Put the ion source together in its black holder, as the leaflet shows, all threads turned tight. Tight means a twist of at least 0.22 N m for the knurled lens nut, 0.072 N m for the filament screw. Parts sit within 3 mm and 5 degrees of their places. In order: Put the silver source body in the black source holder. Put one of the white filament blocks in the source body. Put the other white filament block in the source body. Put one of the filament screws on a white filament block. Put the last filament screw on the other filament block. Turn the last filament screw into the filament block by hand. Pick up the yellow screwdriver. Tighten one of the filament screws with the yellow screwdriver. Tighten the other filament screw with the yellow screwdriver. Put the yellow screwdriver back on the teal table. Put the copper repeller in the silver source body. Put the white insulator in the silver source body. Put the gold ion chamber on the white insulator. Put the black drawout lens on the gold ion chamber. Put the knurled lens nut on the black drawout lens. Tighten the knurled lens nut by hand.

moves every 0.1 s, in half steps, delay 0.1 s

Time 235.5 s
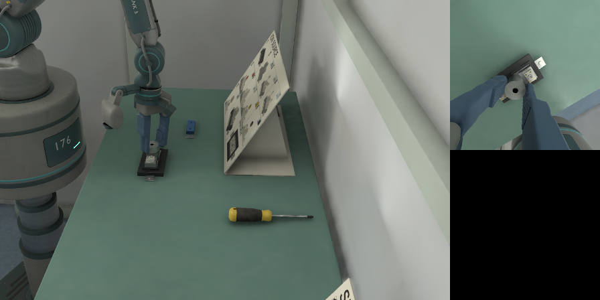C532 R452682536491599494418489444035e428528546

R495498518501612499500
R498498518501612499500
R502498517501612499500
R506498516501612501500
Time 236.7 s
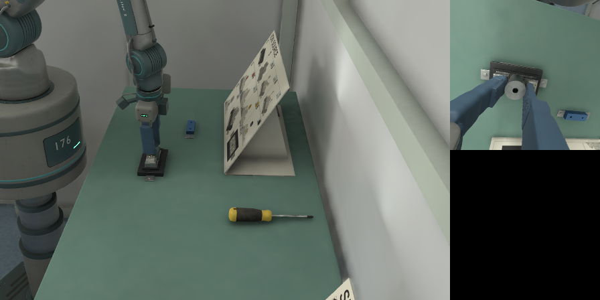C532 R457682543502599510521490597034e428528544

R510498494499576499500
R504496496500546500500
R501496499501520499500
hold
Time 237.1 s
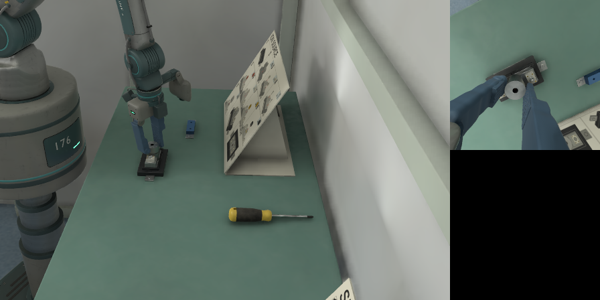C532 R459682542507600507569490572034e427528544

R499496499499500499500
hold
hold
hold
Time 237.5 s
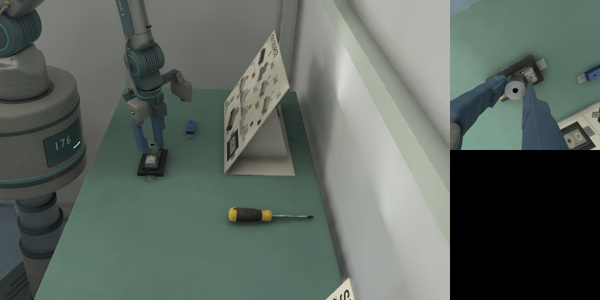C532 R459682542507599507571490570034e427528544

R497498500500500500510
R497498500500500500507
hold
hold
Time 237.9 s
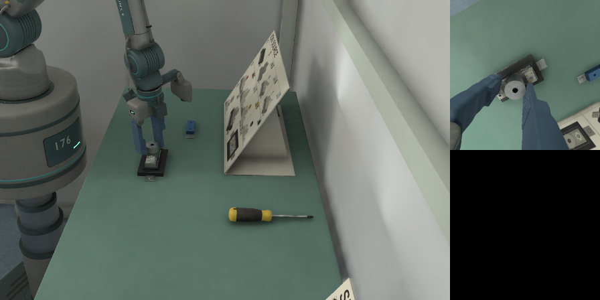C532 R460682542507599507571490570044e427528544

R497498500
R499498501
R499498501500496500500
R497498505500480500500
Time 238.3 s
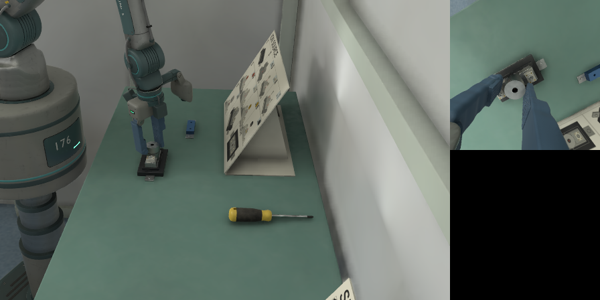C532 R460682542507599507571490570042e427528544

R493498507500458500500
R487498509500428500500
R483498508500402500500
R478498506500390500500
